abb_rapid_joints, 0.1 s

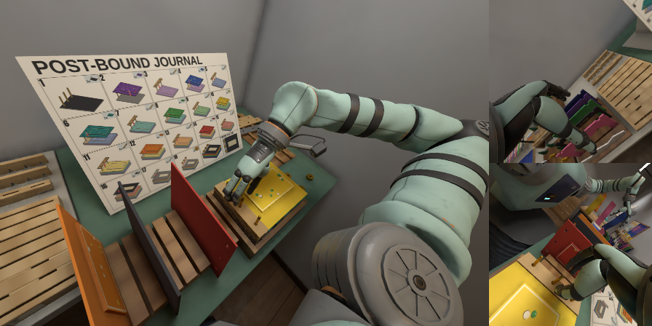R joints 116 120 -93 137 -55 75 95, 332 -250 118, -7 11 -99, -4 99 12, 32, tips 13 17 104, 17 62 106, 3 61 106. L joints 92 105 -31 134 132 -106 93, 430 270 234, 0 0 -100, -100 0 0, 81, tips 13 10 103, 18 -89 104, 3 -90 105. Torso joints 110. Base. Head -44 32. Camera 223 -63 411, 41 -59 -69, -66 -72 22
T_ROB_R: MoveAbsJ [115.5,120.1,-92.6,136.5,-55.3,75.1,95.2], vmax, fine, tool0;
T_ROB_R: g_MoveTo 32.3;
T_ROB_R: Set_thumb [13.1,16.6,104.4];
T_ROB_R: Set_index [17.2,61.7,105.7];
T_ROB_R: Set_middle [3.1,61.2,105.6];
T_ROB_L: MoveAbsJ [91.7,105.1,-31.0,133.6,131.7,-105.5,92.5], vmax, fine, tool0;
T_ROB_L: g_MoveTo 80.6;
T_ROB_L: Set_thumb [12.7,10.3,103.3];
T_ROB_L: Set_index [17.8,-89.0,104.3];
T_ROB_L: Set_middle [3.4,-89.5,105.2];
Set_torso [110.1];
Set_base [0.0,0.0,0.0];
Set_head [-44.2,31.5];

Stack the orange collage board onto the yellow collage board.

T_ROB_R: MoveAbsJ [116.2,120.0,-91.0,135.9,-54.8,76.9,95.7], vmax, fine, tool0;
T_ROB_R: Set_thumb [13.2,16.3,104.6];
T_ROB_R: Set_middle [3.2,61.3,105.6];
T_ROB_L: MoveAbsJ [91.6,105.1,-31.1,133.5,131.7,-105.5,92.6], vmax, fine, tool0;
Set_base [0.1,0.1,0.0];
